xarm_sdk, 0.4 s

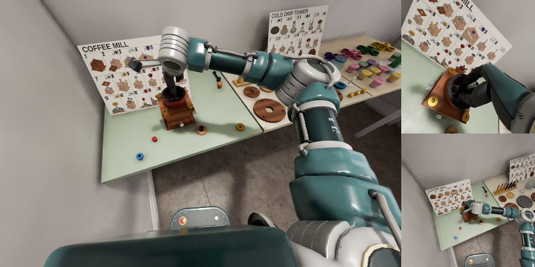R 565 74 169, 1 0 -100, 97 26 1, 22, tips 16 29 124, 24 66 125, 6 65 125, -10 43 56, -22 42 51. Base. Camera 124 -6 524, 54 -4 -84, -7 -100 0
arm.set_servo_cartesian([565.1, 74.4, 168.7, 179.5, 0.0, 105.1])
arm.set_gripper_position(195)
arm.move_thumb(16.1, 28.5, 124.3)
arm.move_index(23.9, 66.0, 125.3)
arm.move_middle(6.2, 65.2, 125.2)
arm.move_ring(-10.3, 43.2, 56.0)
arm.move_little(-22.1, 41.8, 50.5)
base.move(0.0, 0.0, 0.0)

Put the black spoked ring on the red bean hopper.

arm.set_servo_cartesian([565.1, 73.8, 165.5, 179.5, -0.1, 105.1])
arm.set_gripper_position(65)
arm.move_thumb(16.1, 42.6, 120.3)
arm.move_index(22.8, 59.1, 123.7)
arm.move_middle(6.1, 58.6, 122.9)
arm.move_ring(-10.6, 42.6, 55.9)
arm.move_little(-21.7, 41.8, 50.4)
